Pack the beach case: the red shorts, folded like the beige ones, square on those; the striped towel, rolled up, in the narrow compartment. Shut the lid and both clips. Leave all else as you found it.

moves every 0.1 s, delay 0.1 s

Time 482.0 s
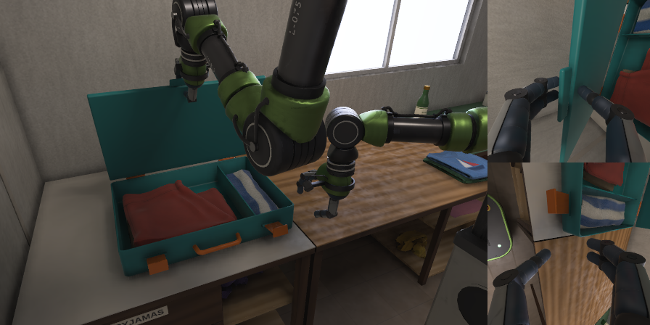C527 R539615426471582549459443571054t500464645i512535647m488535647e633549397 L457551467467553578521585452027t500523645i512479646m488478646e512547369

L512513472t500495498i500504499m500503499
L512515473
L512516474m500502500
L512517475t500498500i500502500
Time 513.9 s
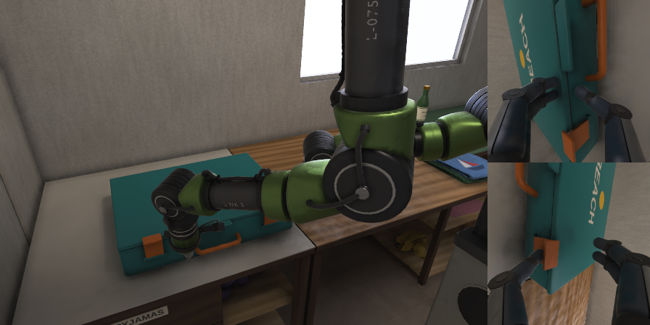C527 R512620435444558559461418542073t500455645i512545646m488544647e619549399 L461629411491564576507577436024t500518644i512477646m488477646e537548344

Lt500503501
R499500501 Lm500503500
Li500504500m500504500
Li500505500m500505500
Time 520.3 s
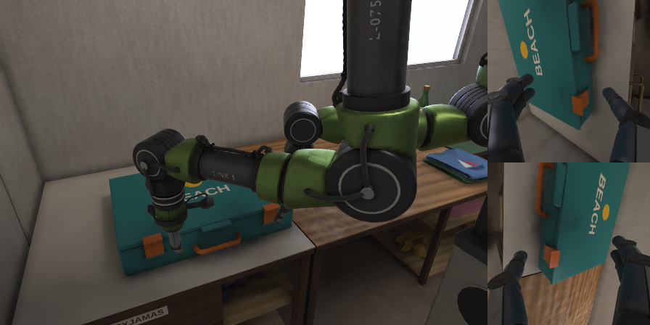C527 R508608424453574549450432554126t500426645i512573646m488573647e611549399 L457613402492576564510565424107t500563646i512438647m488439647e538548344

R499489492497500497500 L497486492497499499500
R499487491496500496500 L496483489496498499500t500505500i500495500m500495500
R500487489496500496500 L495481488496498499500
R500487488496500496500 L495480487495498500500t500505500i500495500m500495500
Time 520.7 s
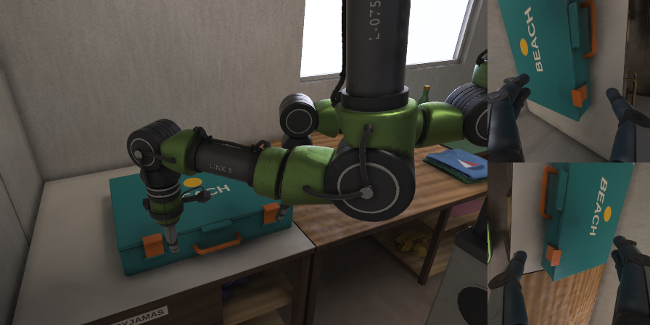C527 R507604421457578546447437557126t500425645i512574647m488574647e609549399 L456608399491579561512561422119t500569646i512433647m488432647e538548344

R501487488496500496500 L494480486495498500500m500497500
R502488488496500496500 L494481486495498500500t500504500i500496500m500496500
R502489490496500497500 L495484487496499499500m500498500
R502491491497500497500 L496486490497499499500i500498500m500498500
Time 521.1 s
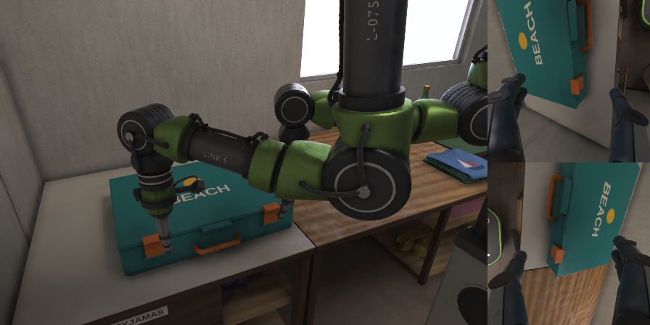C527 R507600417461582542444442560126t500425645i512574647m488574647e606548399 L453601394490583556514556419126t500574646i512427647m488427647e537548345

R502493493497500498500 L498490492498499499500
L499493495
R502498498 L500496497
hold
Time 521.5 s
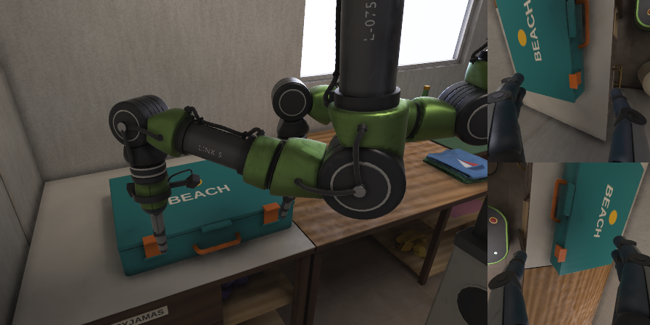C527 R508598415462584539443446561126t500425645i512574647m488574647e605548399 L452598392491584554516554418126t500575646i512426647m488426647e535549346

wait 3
L502499499
R503499499 L503499499
hold
hold
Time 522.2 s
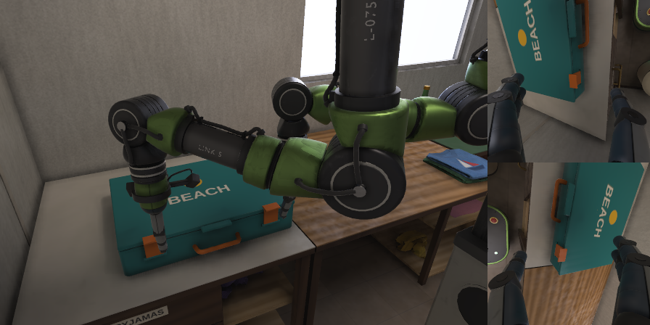C527 R508598415463584539443446562126t500425645i512574647m488574647e605548399 L452598392491584554516554418126t500575646i512426647m488426647e535549346

hold
hold
hold
hold
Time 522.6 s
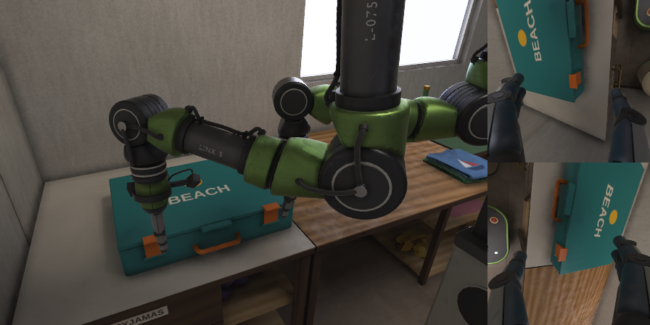C527 R508598415462584539443446561126t500425645i512574647m488574647e605548399 L452598392491584554516554418126t500575646i512426647m488426647e536549346

hold
hold
hold
hold
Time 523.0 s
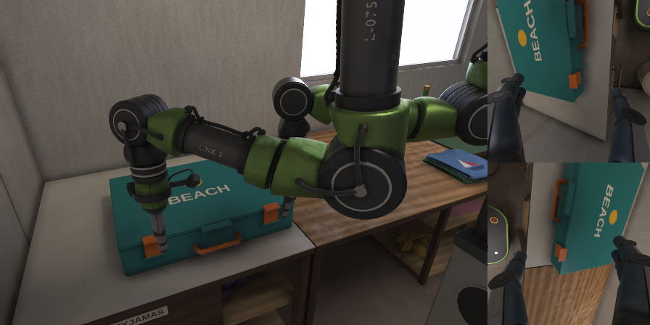C527 R508598415463584539443446561126t500425645i512574647m488574647e605548399 L452598392491584554516554418126t500575646i512426647m488426647e536549346

done
